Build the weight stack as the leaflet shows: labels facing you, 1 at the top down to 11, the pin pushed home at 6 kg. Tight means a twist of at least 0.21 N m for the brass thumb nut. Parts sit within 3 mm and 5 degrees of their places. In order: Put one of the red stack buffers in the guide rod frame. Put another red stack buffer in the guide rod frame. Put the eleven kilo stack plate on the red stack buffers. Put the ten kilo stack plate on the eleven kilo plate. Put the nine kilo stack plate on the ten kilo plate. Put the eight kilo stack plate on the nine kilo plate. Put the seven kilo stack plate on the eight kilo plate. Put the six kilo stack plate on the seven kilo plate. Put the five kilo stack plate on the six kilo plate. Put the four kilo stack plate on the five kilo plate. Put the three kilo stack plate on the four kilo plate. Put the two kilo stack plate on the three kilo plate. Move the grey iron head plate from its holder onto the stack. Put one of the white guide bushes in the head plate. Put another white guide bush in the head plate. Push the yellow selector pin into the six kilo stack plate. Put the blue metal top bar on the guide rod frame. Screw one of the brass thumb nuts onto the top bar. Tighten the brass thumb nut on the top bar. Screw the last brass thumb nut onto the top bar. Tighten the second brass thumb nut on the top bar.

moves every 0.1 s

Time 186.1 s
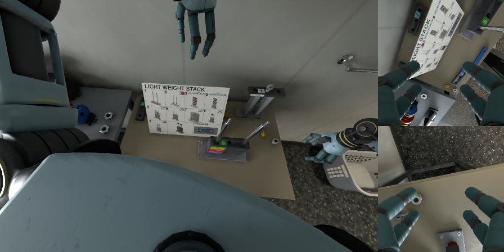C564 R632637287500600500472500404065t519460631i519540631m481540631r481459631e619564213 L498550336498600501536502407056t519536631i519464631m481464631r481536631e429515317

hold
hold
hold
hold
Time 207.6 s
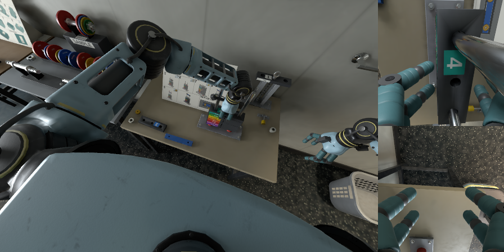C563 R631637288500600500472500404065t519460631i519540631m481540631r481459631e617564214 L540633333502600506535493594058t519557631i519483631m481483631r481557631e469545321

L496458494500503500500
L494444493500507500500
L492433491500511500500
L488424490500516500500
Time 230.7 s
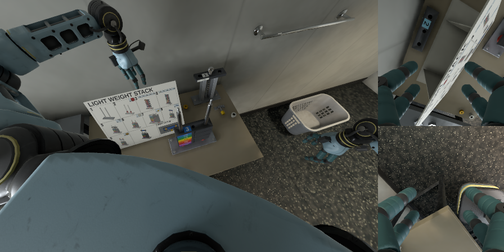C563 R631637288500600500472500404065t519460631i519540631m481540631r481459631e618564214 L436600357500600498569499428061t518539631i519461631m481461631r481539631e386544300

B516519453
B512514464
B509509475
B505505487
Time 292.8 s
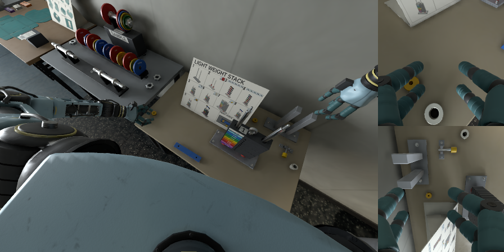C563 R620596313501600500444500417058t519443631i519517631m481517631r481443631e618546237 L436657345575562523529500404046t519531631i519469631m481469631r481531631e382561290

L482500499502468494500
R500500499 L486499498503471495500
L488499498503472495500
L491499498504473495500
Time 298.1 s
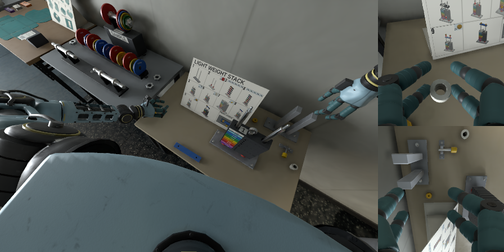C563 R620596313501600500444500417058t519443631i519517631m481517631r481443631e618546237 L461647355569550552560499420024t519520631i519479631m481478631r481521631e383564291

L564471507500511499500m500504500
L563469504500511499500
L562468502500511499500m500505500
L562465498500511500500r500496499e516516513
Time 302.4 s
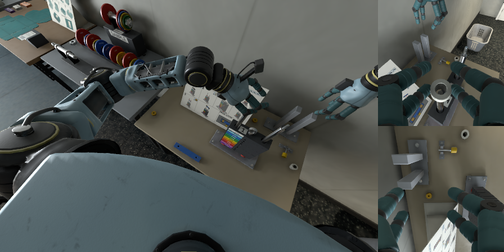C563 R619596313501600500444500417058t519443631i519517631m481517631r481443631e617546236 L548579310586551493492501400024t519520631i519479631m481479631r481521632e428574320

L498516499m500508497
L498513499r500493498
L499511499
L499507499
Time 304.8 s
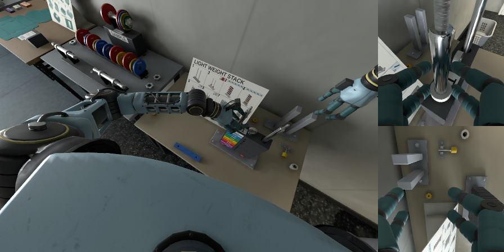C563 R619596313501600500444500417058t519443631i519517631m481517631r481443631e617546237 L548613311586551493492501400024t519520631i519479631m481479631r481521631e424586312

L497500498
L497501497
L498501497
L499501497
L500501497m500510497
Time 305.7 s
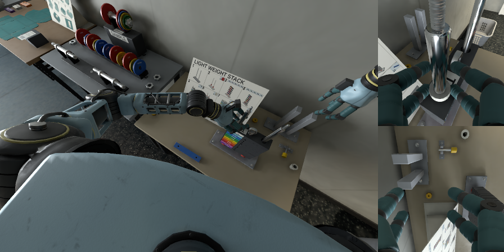C563 R619596313501600500444500417058t519443631i519517631m481517631r481443631e617546236 L548613310586550494492501400024t519520631i519479631m481478632r481520631e424587312

Lr500494498
L500502501m500511496r500494498
L499502500
L498503499m500511497
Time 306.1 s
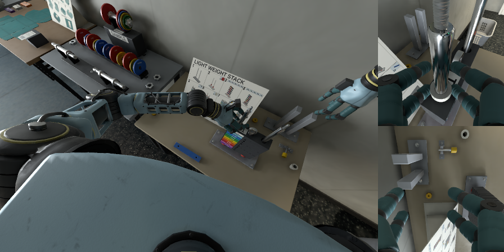C563 R619596313501600500444500417058t519443631i519517631m481517631r481443631e617546237 L548613311586551493492501400024t519520631i519479631m481480631r481521631e424587312

L498503498
hold
hold
hold
L498500498501500501500
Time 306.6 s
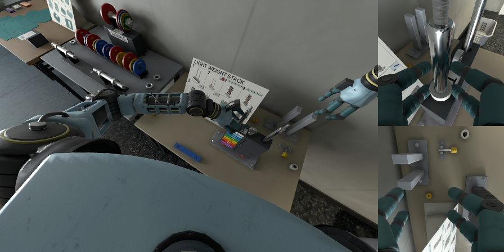C563 R619596313501600500444500417058t519443631i519517631m481517631r481443631e617546236 L548614311586551494492501400024t519520631i519479631m481479631r481521631e424587312

L498498499
L499498500
L500500501501500500500
L499500501
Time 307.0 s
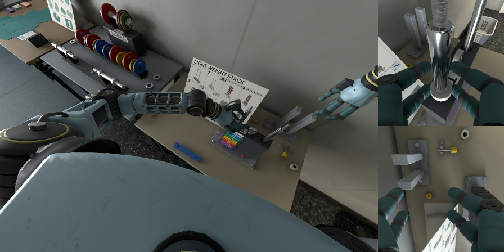C563 R619596313501600500444500417058t519443631i519517631m481517631r481443631e617546236 L548613311586551494492502400024t519520631i519479631m481480631r481521631e424587312

L497500501m500510498r500492497
L496500500
L496501499m500509498r500491497
L496501497r500490497
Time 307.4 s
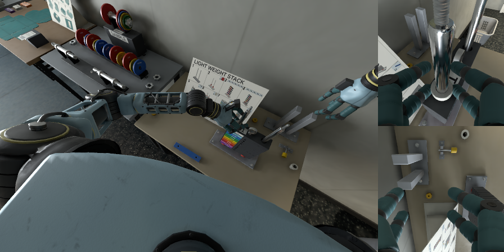C563 R619596313501600500444500417058t519443631i519517631m481517631r481443631e617546237 L548614311586551494492502400024t519520631i519479631m481481631r481522631e424587312

Lm500508497
L497501496r500490497
L498501496r500490497
L500501496m500509497
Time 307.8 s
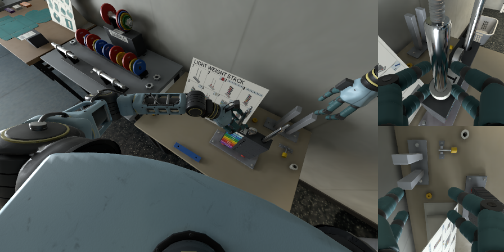C563 R619596313501600500444500417058t519443631i519517631m481517631r481443631e617546236 L547614310586551494492503400024t519520631i519479631m481479631r481520631e423587311

L501501496
L501501497
L501501499r500492498
L501501500r500493498
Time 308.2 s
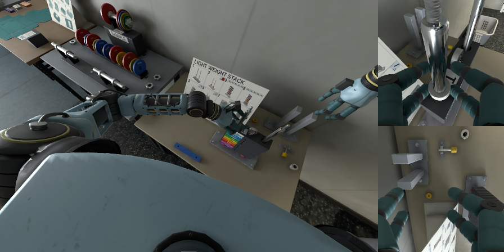C563 R619596313501600500444500417058t519443631i519517631m481517631r481443631e617546236 L548614310586551494492503400024t519520631i519479631m481478631r481519630e424587311

L501501501m500511496
L501501502r500493499
L500501502m500511497
L499502500
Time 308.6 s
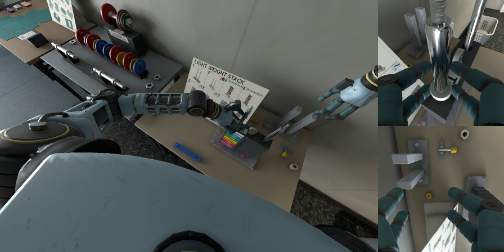C563 R620596313501600500444500417058t519443631i519517631m481517631r481443631e618546237 L548614311586551494492502400024t519520631i519479631m481480630r481521631e425587312

L498503498
hold
Lm500509498
Lm500509498
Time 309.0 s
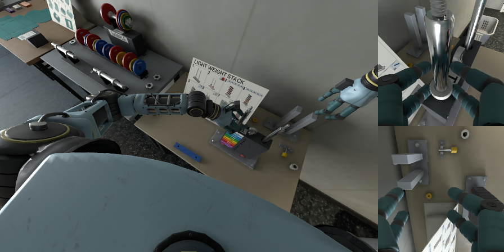C563 R619596313501600500444500417058t519443631i519517631m481517631r481443631e617546236 L548615311586551494492502400024t519520631i519479631m481480631r481521631e424587311

L499500498
Lr500492497
Lm500504499r500496498
Lm500503499r500497498
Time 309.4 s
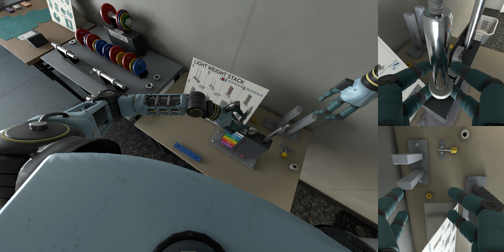C563 R619596313501600500444500417058t519443631i519517631m481517631r481443631e617546236 L548615310586551494492502400024t519520631i519479631m481483630r481517630e424587311

Lm500503499r500498499
Lm500502499
Lm500501499r500499500
hold
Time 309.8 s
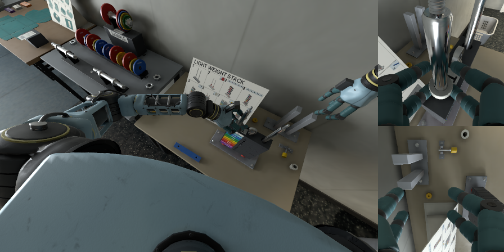C563 R619596313501600500444500417058t519443631i519517631m481517631r481443631e617546236 L548615310586551494492502400024t519520631i519479631m481482630r481518630e424587311

Lm500501500r500499500
Lm500501500r500501500
Lm500499500
hold
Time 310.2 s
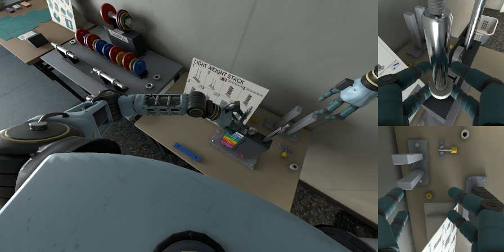C563 R619596313501600500444500417058t519443631i519517631m481517631r481443631e617546236 L548615310586551494492502400024t519520631i519479631m481482630r481519630e424587311

Lm500499500r500501500
Lm500498501r500502501
hold
Lt500504500i500497500m500495501r500505501
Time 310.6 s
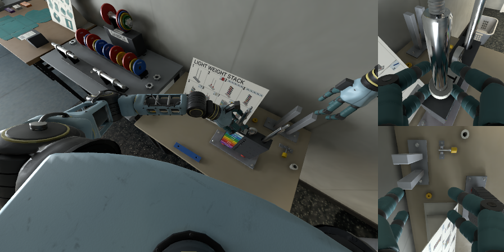C563 R619596313501600500444500417058t519443631i519517631m481517631r481443631e617546236 L548615310586551494492502400024t519520631i519479631m481480631r481520631e424587311

Lt500509500i500492500m500491500r500509500
Li500492500
hold
hold
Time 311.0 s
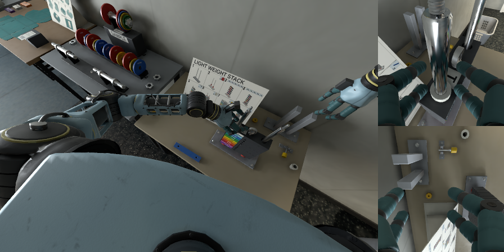C563 R619596313501600500444500417058t519443631i519517631m481517631r481443631e617546236 L548615310586551494492502400040t519528631i519472631m481472631r481528631e424587311

hold
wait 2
R490493497t500509500i500519500m500519500r500510500 L490494500
R480487494499500500500t500512500r500512500 L481488500
R464477490498500500500t500511500r500512500 L471483501
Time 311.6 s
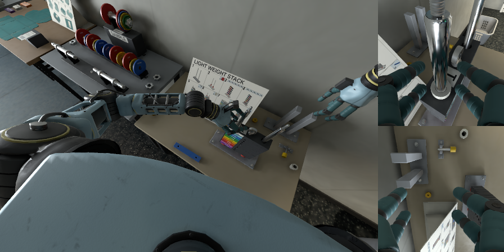C563 R617595313501600500444500417063t519449631i519528632m481528632r481449631e617545236 L546614311586551494492502400042t519529631i519471631m481471631r481529631e422586311

R452471487497500501500t500511500r500512500 L467480501
R443467485t500506500r500506500 L465481505e469478500
R439468483t500507500i500488498m500488498r500512500 L466483510500500501500e469475500
R437470483i500501500m500501500r500504500 L465487524
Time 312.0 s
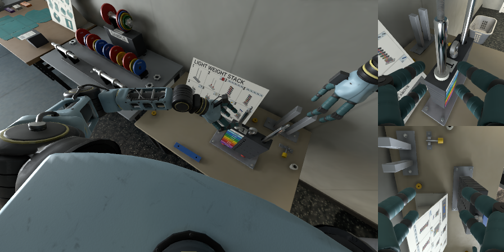C563 R601585308500600498444499417059t519459631i519534631m481534631r481460631e618543236 L535608312586551495492502400042t519529631i519471631m481471631r481529631e412580311

R436474482499500500500t500505500i500502500r500504500 L463492538499500502500
R434480482500501500500t500503500 L461498549
R433487482501501499500 L460502555
R435499483503500499500 L459506556499501499500
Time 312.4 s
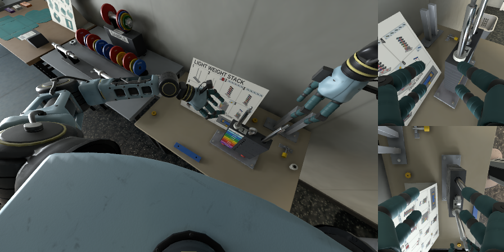C563 R580578303501600498443500418056t519464631i519535631m481535631r481463631e616540239 L523607327585553494492501400042t519529631i519471631m481471631r481529631e403572310

R440512484504500499500 L460508555
R450529486504500499500e495504514 L466509546499501498500
R460544488504500499500 L473508535
R471556491504500499500 L484505520
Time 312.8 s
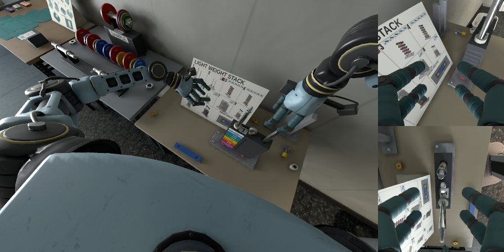C563 R563585299504600503443505418056t519464631i519536631m481536631r481463631e615541244 L511609343585551492491500400042t519529631i519471631m481471631r481529631e400572307

R480561494
R489555495
R494544497
R498527497501500500500
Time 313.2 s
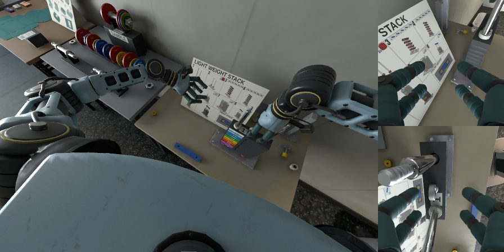C563 R558604297505600505443507418056t519464631i519536631m481536631r481463631e614548246 L509610345585551492491500400042t519529631i519471631m481471631r481529631e399572307

R499513498
hold
hold
hold
hold
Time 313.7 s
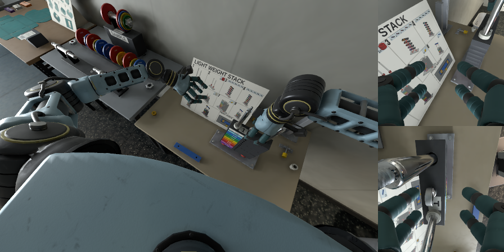C563 R557607297505600506443508418056t519464631i519536631m481536631r481463631e614549246 L509610345585551492491500400042t519529631i519471631m481471631r481529631e399572307

hold
R500500499 L501500499
hold
L501500499
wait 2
Rt500482500i500487500m500486500r500486500
Rt500479500i500488501m500487500
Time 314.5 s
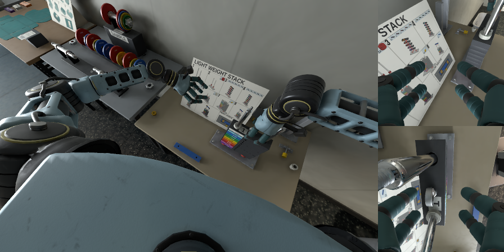C563 R557607297505600506443508418060t519456632i519531631m481531632r481458632e614549246 L510610345585551492491500400042t519529631i519471631m481471631r481529631e400572307

Ri500488501m500487500r500487500
Ri500488499m500489499r500490499
Ri500491499r500492499
Rr500493500
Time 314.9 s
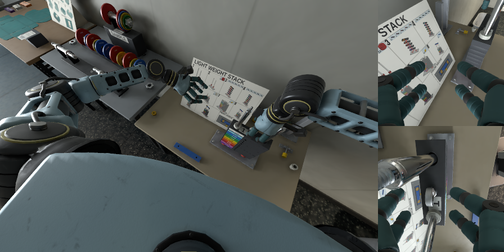C563 R557607297505600506443508418059t519443631i519519631m481519631r481446631e614549246 L510610345585551492491500400042t519529631i519471631m481471631r481529631e400572307

hold
Ri500499500
Rm500499500
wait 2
R501507499
R501515499500500501500
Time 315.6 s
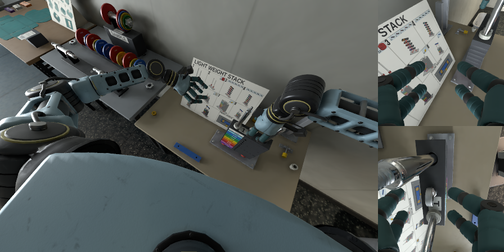C563 R557608297505600506443508418058t519443631i519517631m481517631r481442631e614550246 L510610345585551492491500400042t519529631i519471631m481471631r481529631e400572307

R501524499
R501528499
R500527499
R500523499
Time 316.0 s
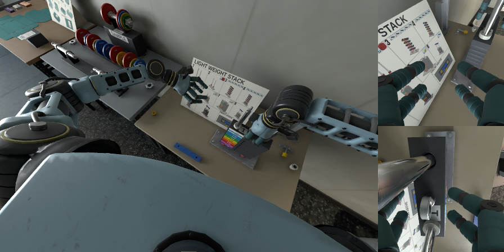C563 R558616297504600506443507418058t519443631i519517631m481517631r481442631e614553246 L510610345585551492491500400042t519529631i519471631m481471631r481529631e399572307

R500519499
R500516498
R500511498
hold
